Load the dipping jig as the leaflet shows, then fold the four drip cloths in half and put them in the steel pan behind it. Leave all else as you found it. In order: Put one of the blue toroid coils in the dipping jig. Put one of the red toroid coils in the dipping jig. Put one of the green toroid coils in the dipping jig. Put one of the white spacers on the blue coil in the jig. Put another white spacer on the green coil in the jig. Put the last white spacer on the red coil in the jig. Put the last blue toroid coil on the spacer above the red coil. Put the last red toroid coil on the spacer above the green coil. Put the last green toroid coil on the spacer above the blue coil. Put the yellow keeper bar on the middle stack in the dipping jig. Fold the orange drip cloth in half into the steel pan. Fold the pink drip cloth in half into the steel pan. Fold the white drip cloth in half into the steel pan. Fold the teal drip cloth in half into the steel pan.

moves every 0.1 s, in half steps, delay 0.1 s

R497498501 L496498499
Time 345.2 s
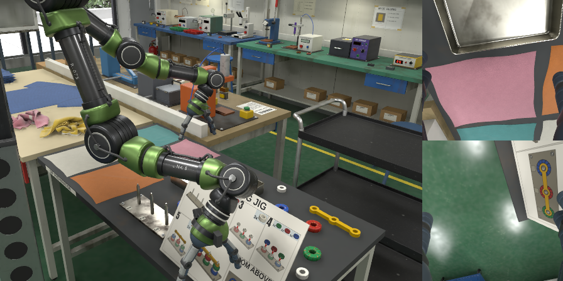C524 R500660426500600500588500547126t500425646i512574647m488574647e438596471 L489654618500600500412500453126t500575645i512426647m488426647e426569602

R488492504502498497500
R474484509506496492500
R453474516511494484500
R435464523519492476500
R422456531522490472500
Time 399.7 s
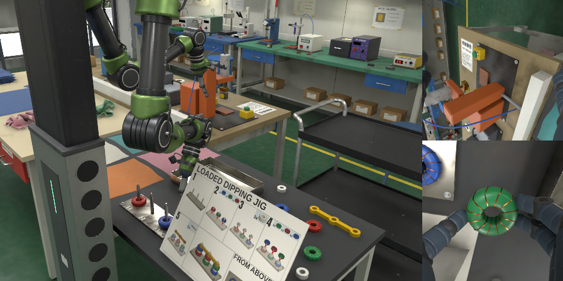C524 R484675536507600507550490586047t500466645i512530646m488530647e462590470 L506612671555567550451574455126t500575645i512426647m488426647e421589598

R386474506497506508500
R386478504494506508500
R387482505492506509500
R403488503490504508500
R423494503491504506500
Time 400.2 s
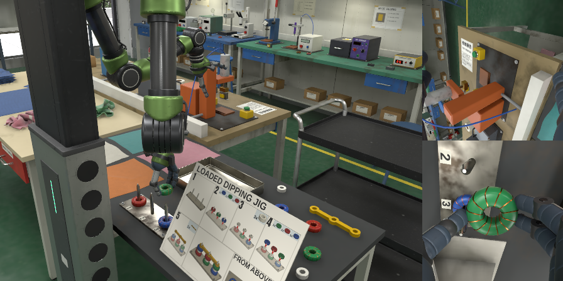C524 R461670537503600504554495584047t500466645i512530646m488530647e472590467 L506612671555567550451574455126t500575645i512426647m488426647e421589598

R452498503
R474500502498502503500
hold
hold
hold
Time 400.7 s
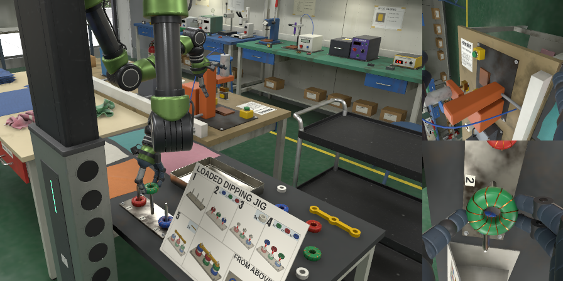C524 R450669538501600500556500583047t500466645i512530646m488530647e476591471 L506612671555567550451574455126t500575645i512426647m488426647e421589598

hold
hold
R500500500
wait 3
R498500499
R499504502
R499508502502500501500
R499512502
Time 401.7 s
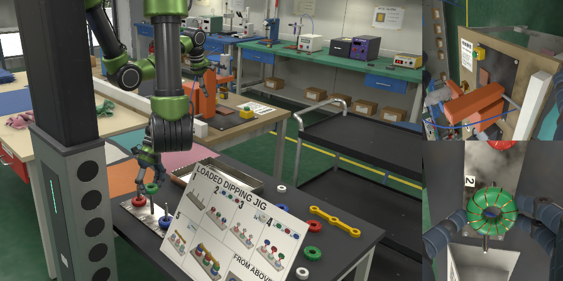C524 R451670538500600500556500583047t500466645i512530646m488530647e476591471 L506612671555567550451574455126t500575645i512426647m488426647e421589598

R498512499
R498514499
R498514499
R498514499
R498512499
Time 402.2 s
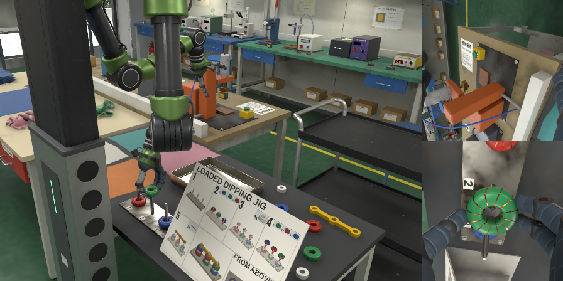C524 R451673538500600500556500583047t500466645i512530646m488530647e475591472 L506612671555567550451574455126t500575645i512426647m488426647e421589598

R498512499
R498514499
R498514499
R500514500
R498514499
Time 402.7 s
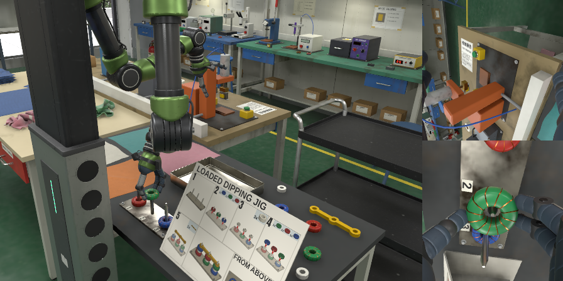C524 R451676538500600500556500583047t500466645i512530646m488530647e475591473 L506612671555567550451574455126t500575645i512426647m488426647e421589598

R499514497
R498514499
R498512499
R498512499
R498512499
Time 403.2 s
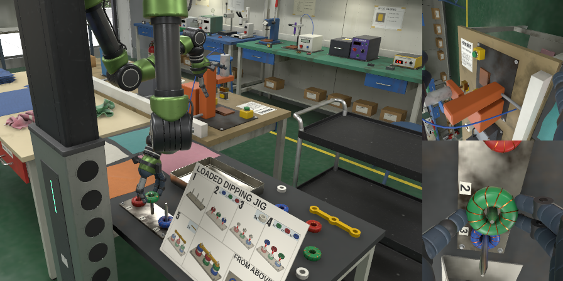C524 R451679538500600500556500583047t500466645i512530646m488530647e475592474 L506612671555567550451574455126t500575645i512426647m488426647e421589598

R498514499
R498514499
R498514499
R500512500
R498514499
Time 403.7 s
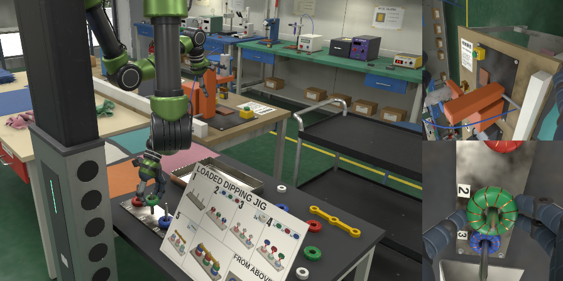C524 R450682538500600500556500583047t500466645i512530646m488530647e475592475 L506612671555567550451574455126t500575645i512426647m488426647e421589598

R499514497
R498514499
R498512499
R498514499
R499514497
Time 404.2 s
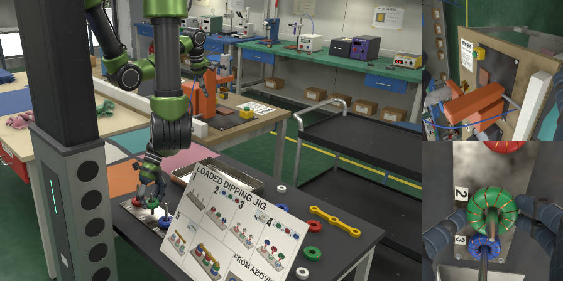C524 R451685538500600500556500583047t500466645i512530646m488530647e474592476 L506612671555567550451574455126t500575645i512426647m488426647e421589598

R498514499
R498514499
R498512499
R498512499
R498512499
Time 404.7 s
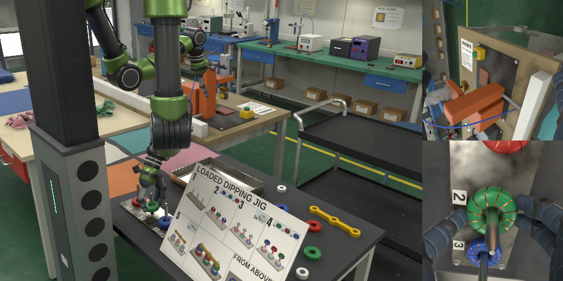C524 R450688538500600500556500583047t500466645i512530646m488530647e474592478 L506612671555567550451574455126t500575645i512426647m488426647e421589598

R500514500
R500514500
R499514497
R498512499
R498510499
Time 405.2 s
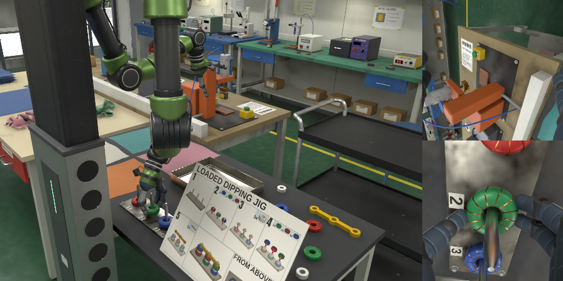C524 R451692538500600500556500583047t500466645i512530646m488530647e474593479 L506612671555567550451574455126t500575645i512426647m488426647e421589598

R498510499
R498510499
R498508499
R498498499
hold
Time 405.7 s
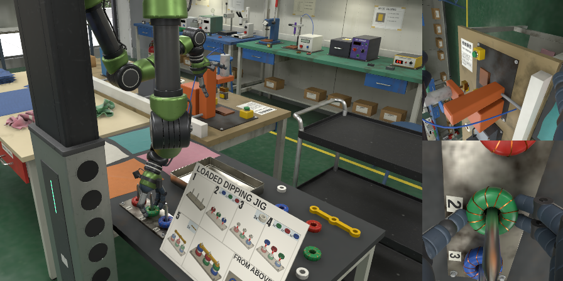C524 R450693538500600500556500583047t500466645i512530646m488530647e474593480 L506612671555567550451574455126t500575645i512426647m488426647e421588598

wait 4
R499500497t500512498i500490499m500490498
Rt500505499i500495499m500495499
Rt500499500i500501500m500501500
Rt500498500i500502500m500502500
Rt500497500i500503500m500503500
Rt500497500i500504500m500504500
Rt500491500i500510500m500511500
